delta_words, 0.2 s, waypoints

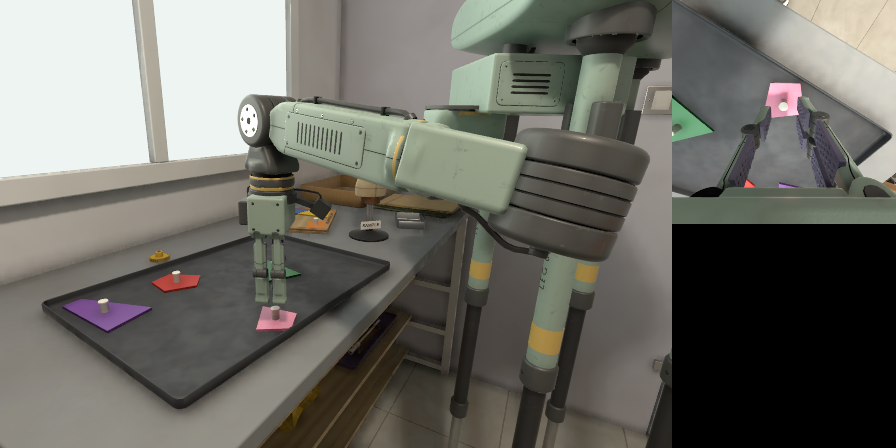R -89 253 535, 0 100 -1, -8 -1 -100, 33. Base. Camera 319, 1 27 96, 100 -2 0

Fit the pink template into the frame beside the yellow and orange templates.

R down 12 away 1 B500500500
